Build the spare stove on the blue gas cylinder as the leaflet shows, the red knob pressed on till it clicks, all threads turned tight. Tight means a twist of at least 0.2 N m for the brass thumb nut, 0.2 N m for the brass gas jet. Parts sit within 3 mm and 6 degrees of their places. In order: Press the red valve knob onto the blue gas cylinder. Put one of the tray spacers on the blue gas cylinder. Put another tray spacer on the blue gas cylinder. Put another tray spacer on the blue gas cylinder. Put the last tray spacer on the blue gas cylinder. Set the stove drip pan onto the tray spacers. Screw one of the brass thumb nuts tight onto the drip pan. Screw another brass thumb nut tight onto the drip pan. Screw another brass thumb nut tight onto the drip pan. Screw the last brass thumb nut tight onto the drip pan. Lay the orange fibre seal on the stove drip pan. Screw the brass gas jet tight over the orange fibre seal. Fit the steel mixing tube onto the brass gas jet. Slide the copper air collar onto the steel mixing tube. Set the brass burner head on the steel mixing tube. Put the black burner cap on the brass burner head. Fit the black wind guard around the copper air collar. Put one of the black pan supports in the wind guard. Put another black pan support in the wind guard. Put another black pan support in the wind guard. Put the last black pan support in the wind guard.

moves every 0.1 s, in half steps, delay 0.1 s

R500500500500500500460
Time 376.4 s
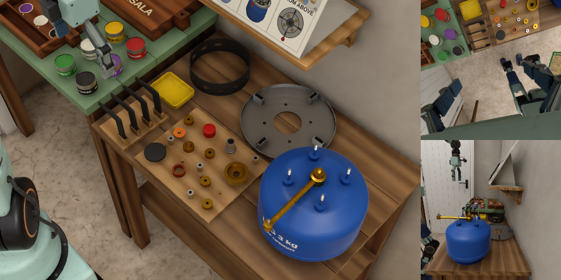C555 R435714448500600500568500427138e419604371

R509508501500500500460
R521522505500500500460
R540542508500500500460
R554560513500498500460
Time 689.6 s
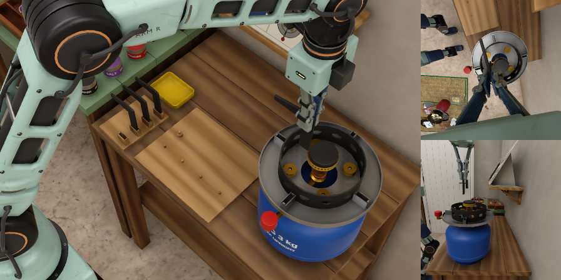C555 R541704398499600500571500571004e460613366

R593512445
R588524449
R581538454500498500500e564554499
R554554469e546542502
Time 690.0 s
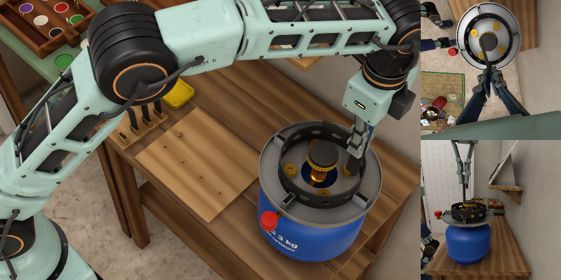C555 R561709386499600501570501571004e475623364

R524560489e522524500
R505548496
R498532501
R498516501
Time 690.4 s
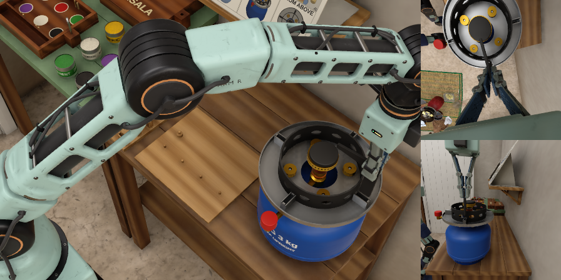C555 R566721383499600500570500571004e483631365

hold
hold
R500500500
R500504500
R498508501
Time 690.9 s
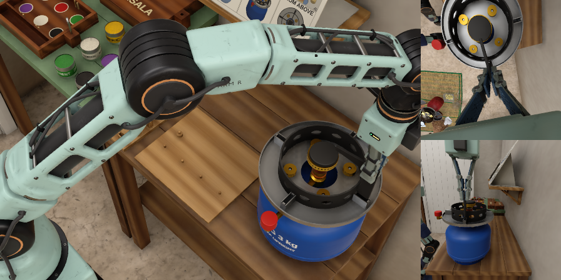C555 R566721383499600501570500571004e483631365

R498508501
R500508500
R500510500
R500510500
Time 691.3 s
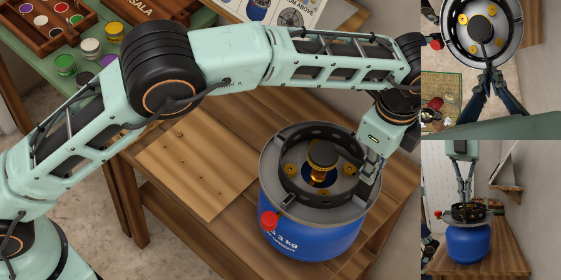C555 R566723383499600501570500571004e483631365

R498508501
R498508501
R500508500
R500508500
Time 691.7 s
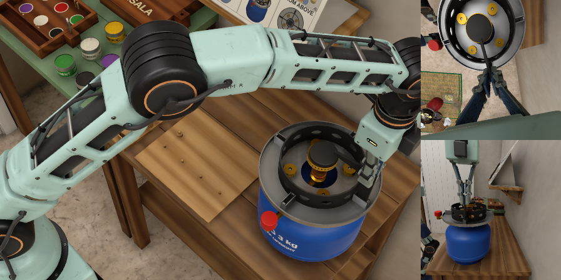C555 R566726384499600501570500571004e484631365

R500508500
R500508500
R500508500
R500508500
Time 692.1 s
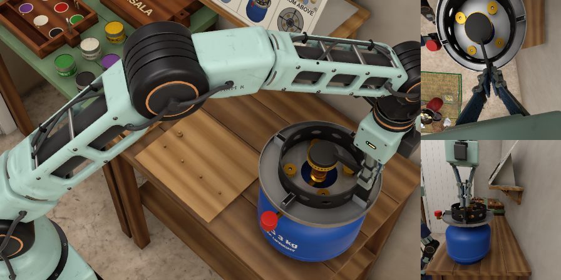C555 R566727383499600501570500571004e484632365

R498506501
hold
hold
R500500500500500500513
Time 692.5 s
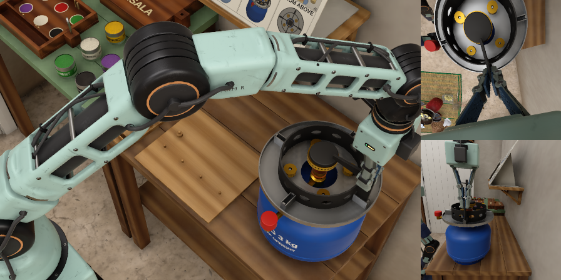C555 R566729384499600500570500571004e484632365

hold
hold
hold
hold
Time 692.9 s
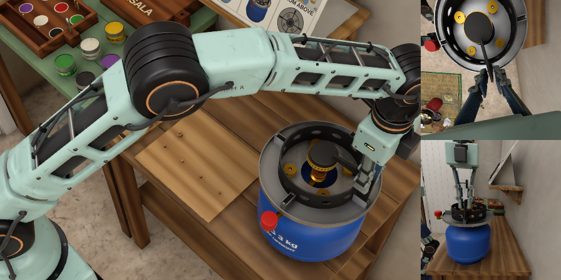C555 R566729384499600500570500571019e484632365

hold
R500490500
R500468500
R496448501500502500500
R490436506500506500500
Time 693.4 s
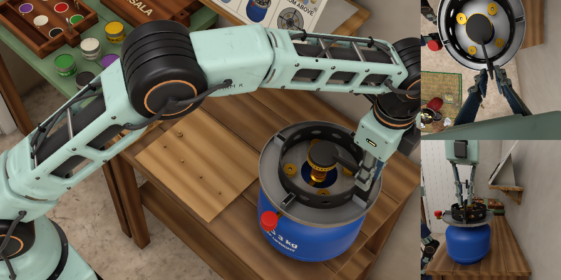C555 R566724384499600500570500571019e483631365

R469448520500518500500
R442474539500540500500
R422496553500556500500
R412506561501564502500
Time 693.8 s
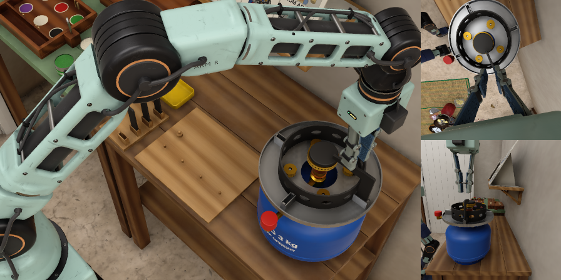C555 R557716390500600501584500555019e476624366

R410512560501566502500
R410518560501568502500
R411522560501568502500
R413524559501566502500
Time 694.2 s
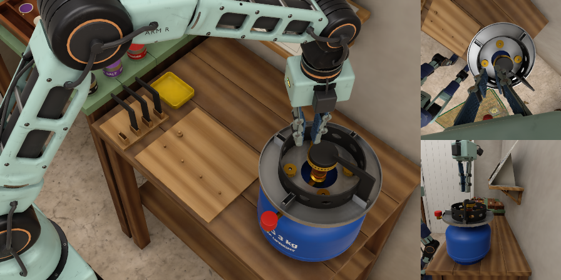C555 R535719404500600501600500501019e460615373

R415530558501566502500
R414534556500568500500
R416538556500566500500
R415542558501566502500
